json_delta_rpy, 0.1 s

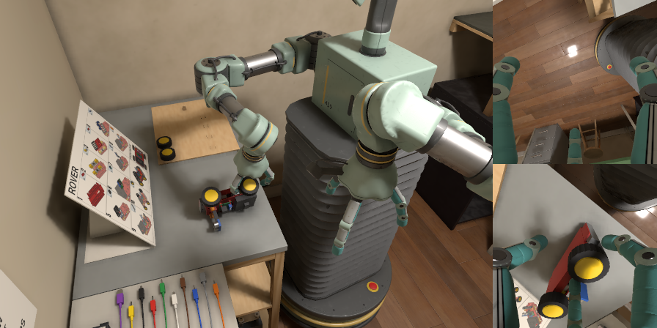R 394 2 116, -2 -36 -93, 6 93 -36, 78, tips 0 -47 147, 41 23 147, -41 24 147. L 333 370 313, 0 0 -100, 0 -100 0, 142, tips 0 82 147, 71 -41 147, -71 -41 147. Base. Camera 681 668 825, -29 -68 -67, -91 41 -2

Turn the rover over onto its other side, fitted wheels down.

{"right": {"grip": 0.51, "thumb": {"thumb_x": 0.0, "thumb_y": 4.0, "thumb_z": -0.3}, "index": {"index_x": -4.4, "index_y": -2.1, "index_z": 0.0}, "middle": {"middle_x": 4.4, "middle_y": -2.1, "middle_z": 0.0}}}
